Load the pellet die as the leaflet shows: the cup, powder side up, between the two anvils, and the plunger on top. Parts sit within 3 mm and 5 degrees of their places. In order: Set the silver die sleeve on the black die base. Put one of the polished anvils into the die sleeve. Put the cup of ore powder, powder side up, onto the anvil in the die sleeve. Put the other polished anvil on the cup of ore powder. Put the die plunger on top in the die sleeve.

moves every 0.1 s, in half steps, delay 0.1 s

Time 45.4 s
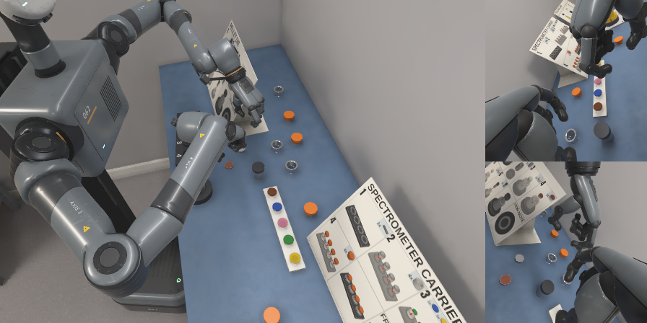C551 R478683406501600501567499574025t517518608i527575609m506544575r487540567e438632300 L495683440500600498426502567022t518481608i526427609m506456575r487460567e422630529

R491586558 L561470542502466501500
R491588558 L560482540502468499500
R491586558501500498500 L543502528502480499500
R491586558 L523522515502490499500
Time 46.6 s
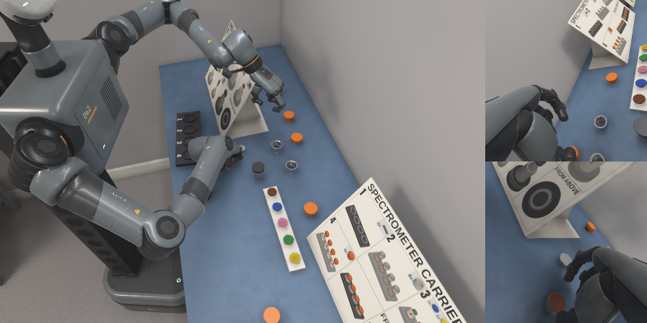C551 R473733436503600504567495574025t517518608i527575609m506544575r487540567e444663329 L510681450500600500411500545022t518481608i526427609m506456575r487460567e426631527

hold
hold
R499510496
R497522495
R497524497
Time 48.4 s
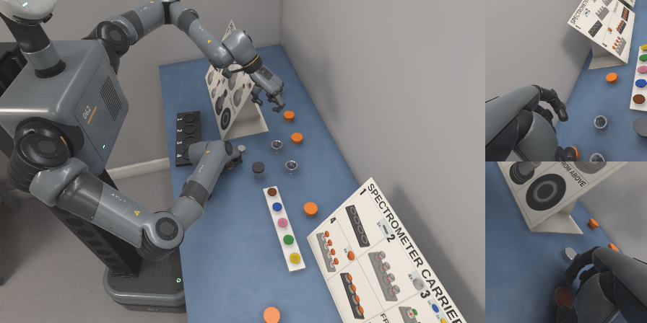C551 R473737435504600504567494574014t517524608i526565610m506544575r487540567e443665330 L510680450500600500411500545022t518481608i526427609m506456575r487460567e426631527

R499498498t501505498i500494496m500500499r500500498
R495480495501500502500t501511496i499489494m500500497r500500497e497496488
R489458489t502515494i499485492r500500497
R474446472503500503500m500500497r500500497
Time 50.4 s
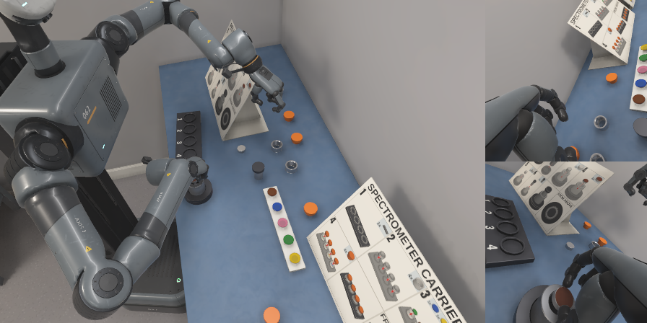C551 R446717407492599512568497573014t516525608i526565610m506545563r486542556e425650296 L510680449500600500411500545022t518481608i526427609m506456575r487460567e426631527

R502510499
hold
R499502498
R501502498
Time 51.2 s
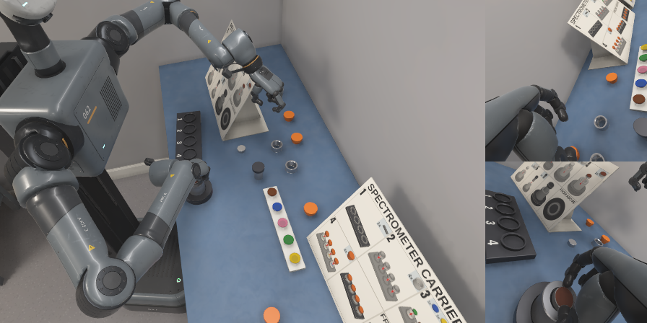C551 R447719407491599511567498574014t517525608i526565610m506545563r486542556e426651297 L510681450500600500411500545022t518481608i526427609m506456575r487460567e426631527

R498502501489500489500
R499502502489500489500
R499502502491502488500
R498500501494502493500
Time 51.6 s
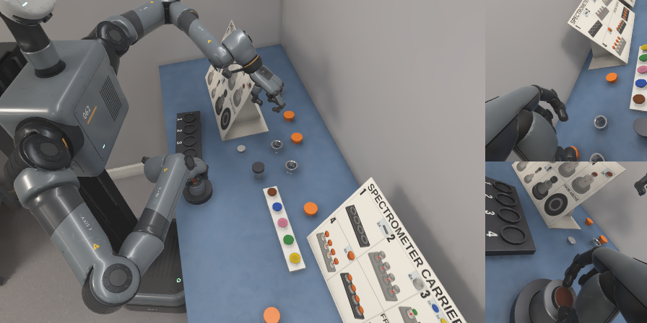C551 R447720407500600503567498574014t517525608i526565610m506545563r486542556e427653299 L510681450500600500411500545022t518481608i526427609m506456575r487460567e426631527

hold
hold
hold
Rt501508497i499491496
Rt499500500i500499500
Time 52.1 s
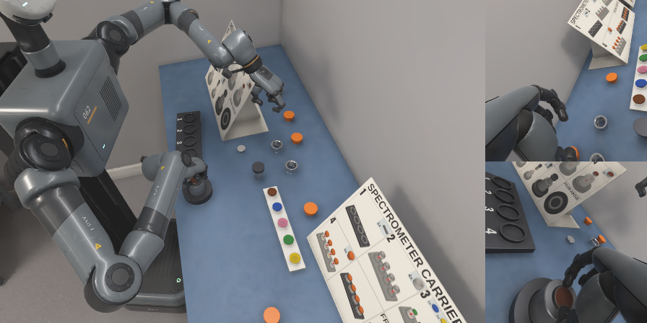C551 R446720407502600501568498573014t517525608i526565610m506545563r486542556e428654300 L510681450500600500411500545022t518481608i526427609m506456575r487460567e426631527

Rt500499500i500501500
Rt500498500i500502500
Rt500497500i500503500
Rt501494501i501508500m500499505r500499504
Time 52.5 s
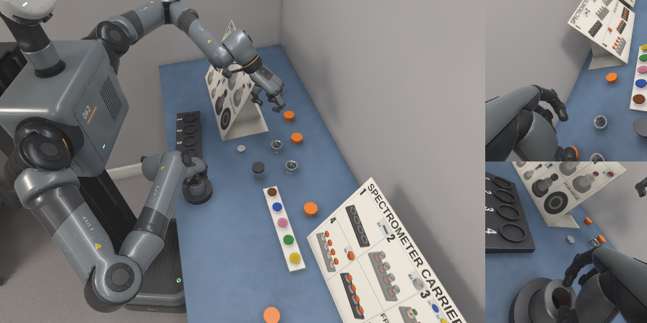C551 R447720407502600501568498573016t516523608i526567610m506545563r486542556e428654300 L510681450500600500411500545022t518481608i526427609m506456575r487460567e426631527

R498500501t501496499i501506499m500500506r500499505
Rt501498499m500500506r500499505
Rm500500506r500499505
Rm500499505r500499505
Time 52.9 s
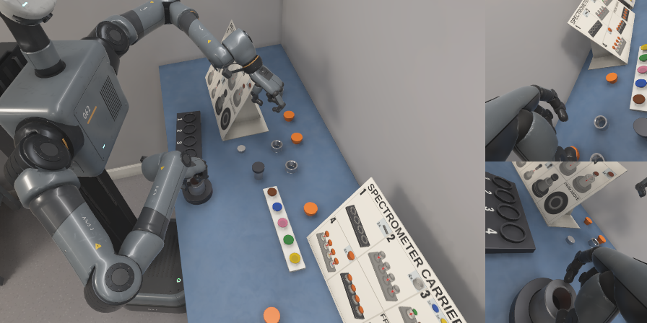C551 R446720407502600501568498573023t517519608i526573609m506545569r487541562e428654300 L510680450500600500411500545022t518481608i526427609m506456575r487460567e426631527

R502498501t500499500i500502500m500499504
R510484514r500500502
R522472529t500499500
R543480553501500498500m500500501 L500500500
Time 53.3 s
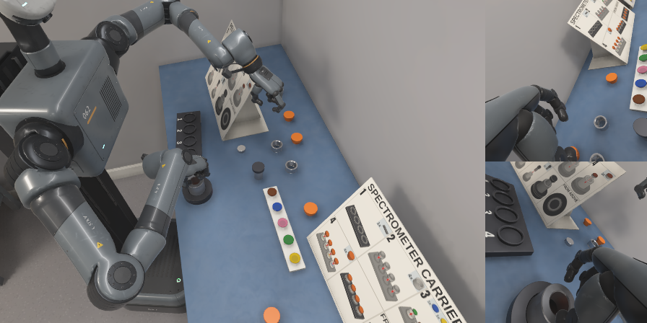C551 R448717409501600501568498573024t517518608i527575609m506544574r487540566e429654301 L510680449500600500411500545022t518481608i526427609m506456575r487460567e426631527

R561498573
R567512581
R567516581502500499500
R565518582e534524580
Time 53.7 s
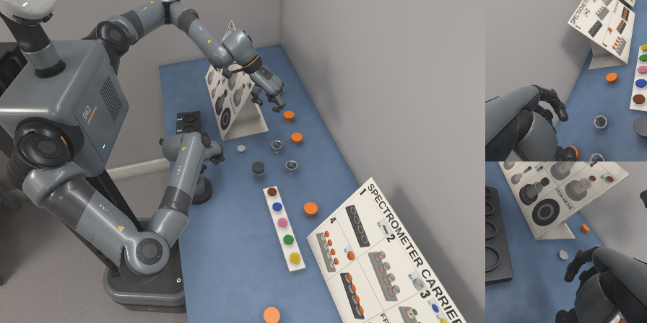C551 R461718425502600502568498573025t517518608i527575609m506544575r487540566e439658314 L510681450500600500411500545022t518481608i526427609m506456575r487460567e426631527

R565518580503500497500e528520580
R564518578e524514581
R566522577
R561530573501500498500
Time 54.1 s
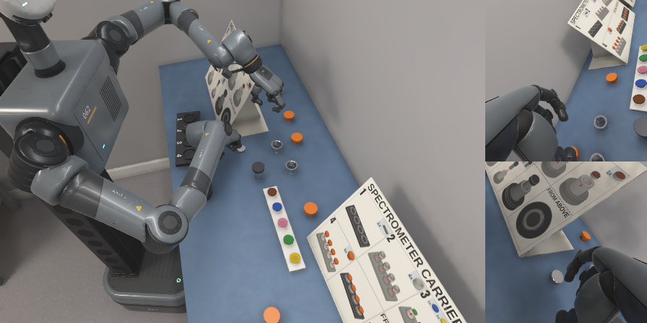C551 R475722442502600503568496573025t517518608i527575609m506544575r487540566e446661332 L510680449500600500411500545022t518481608i526427609m506456575r487460567e426631527

R553538565503500497500e514498575
R536540540e512492553
R517538516e503498528
R505524503501500498500
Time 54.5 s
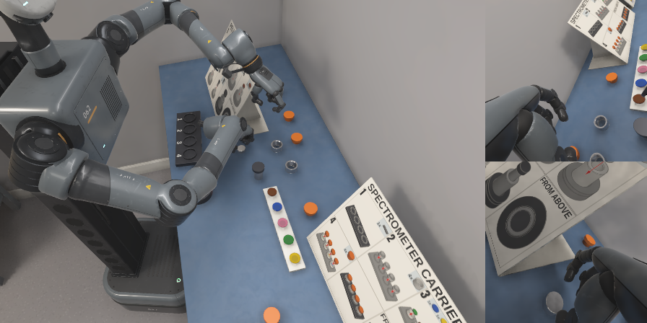C551 R484730454503600503568495573025t517518608i527575609m506544575r487540566e449661348 L510681450500600500411500545022t518481608i526427609m506456575r487460567e426631527

hold
hold
hold
R498516499
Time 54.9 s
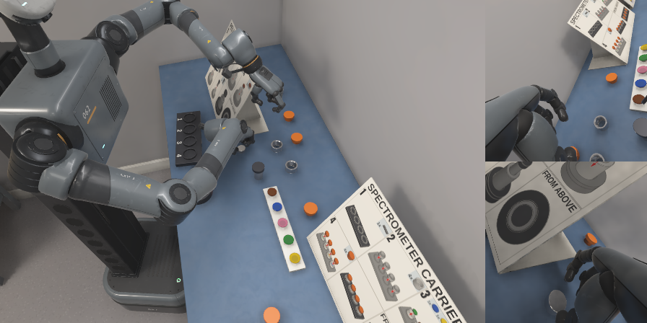C551 R484732454504600504568494573025t517518608i527575609m506544575r487540566e449661349 L510680449500600500411500545022t518481608i526427609m506456575r487460567e426631527

R498528499e502500506
R498532499500498500500e505494509
R500524500e504494507
R501514498e501496504
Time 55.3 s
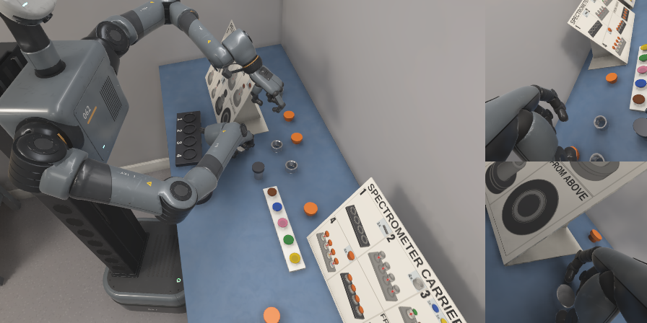C551 R484737454504600504567495574025t517518608i527575609m506544575r487540566e449661351 L510680449500600500411500545022t518481608i526427609m506456575r487460567e426631527

R499504498
hold
hold
R500496500t500503500i500497500
R500492500t500505500i500495500
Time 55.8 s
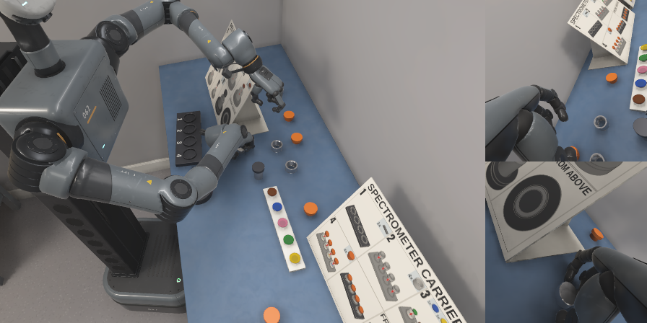C551 R484738454504600504567494574025t517518608i527575609m506544575r487540566e449661351 L510680449500600500411500545022t518481608i526427609m506456575r487460567e426631527

R500492500i500495500
R500496500t500503500i500495500
Rt500502500i500495500
Ri500495500
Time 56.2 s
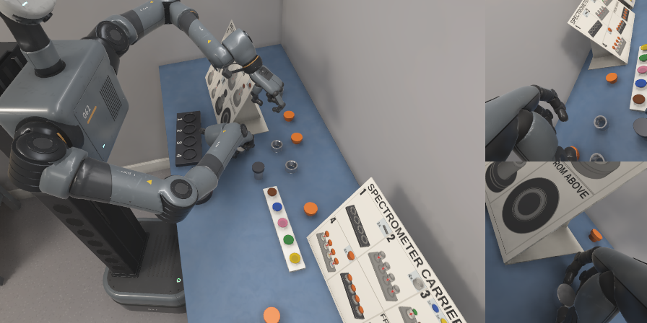C551 R484737454504600504567494574017t517523608i526570609m506544575r487540566e450660351 L510681449500600500411500545022t518481608i526427609m506456575r487460567e426631527

Rt500500499i500498499
Rt501506498i500493497m500500497r500500498
R498496499t501512496i499489494r500500497
R495474495502502501500t501514496i499487494m500500497
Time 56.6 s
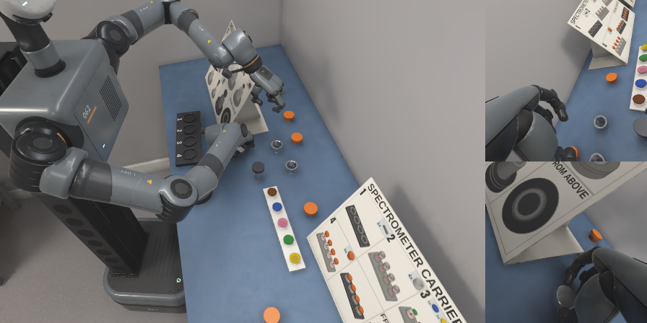C551 R484737454504600504567494574015t517523607i526566609m506544574r487540566e450660351 L510681449500600500411500545022t518481608i526427609m506456575r487460567e426631527

R490450486t502514495i499485493m500500497r500500497
R472440464503500503500t503515495m500500497r500500497
R453444440503500505500t503516495m500500497
R440454425503500505500m500500497r500500497
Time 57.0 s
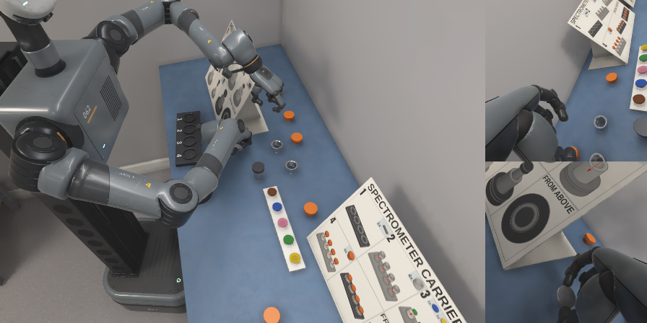C551 R481728450503600506568494573014t516525608i526566609m506544570r487541562e451657344 L510681450500600500411500545022t518481608i526427609m506456575r487460567e426631527

R435466420503500505500e477490405
R433474419504500507500t504515494m500500497r500501497
R433478419504500507500
R433478419504500507500m500500497r500501498
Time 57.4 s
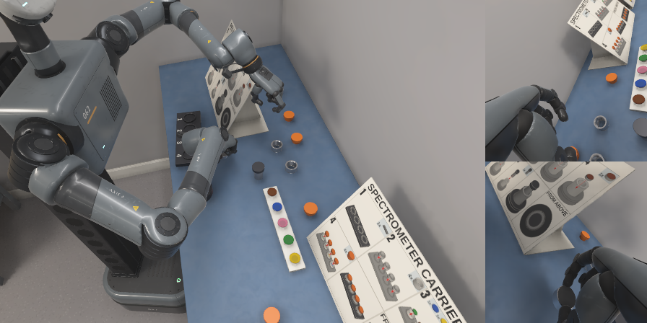C551 R468720433499600509568494573013t516525608i526566609m506544567r487541559e447654323 L510681449500600500411500545022t518481608i526427609m506456575r487460567e426631527

R433478419504500507500
R435480420503500505500
R441486427503500505500m500501499r500501499
R454498444
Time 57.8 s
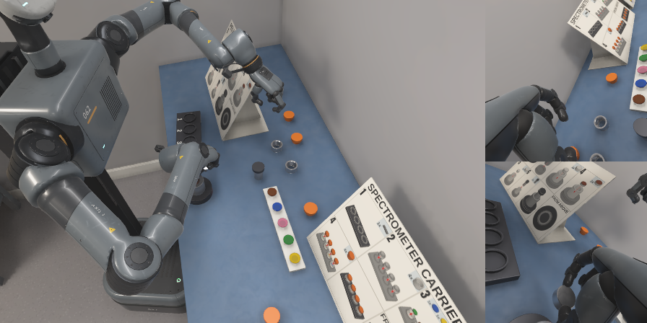C551 R454715416496599513568493573013t516525608i526566609m506544564r487542557e437648305 L510680449500600500411500545022t518481608i526427609m506456575r487460567e426631527

R470508465
R485508483
R495502495501500502500
R500500500
